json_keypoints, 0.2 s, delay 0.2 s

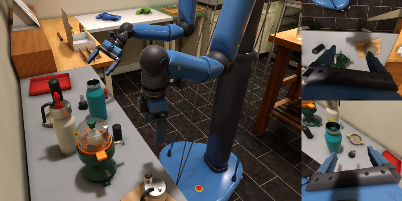R 548 -104 192, 73 42 -54, 66 -63 41, 94. L 449 373 182, 0 0 -100, 0 100 0, 94. Base. Camera 625 881 640, -26 -79 -55, -95 32 -1
{"right": {"points": [460.6, -153.9, 256.7, 510.5, -68.1, 168.4, 585.9, -139.7, 215.1]}, "left": {"points": [448.1, 372.9, 301.7, 448.5, 430.1, 181.8, 448.5, 316.1, 181.6]}, "base": [0.0, 0.0, 0.000]}

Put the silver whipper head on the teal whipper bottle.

{"right": {"points": [460.8, -153.9, 256.6, 510.8, -68.2, 168.2, 586.2, -139.8, 214.9]}, "left": {"points": [448.4, 372.8, 301.6, 448.9, 430.0, 181.7, 448.9, 316.0, 181.6]}, "base": [-39.7, 59.8, -0.039]}
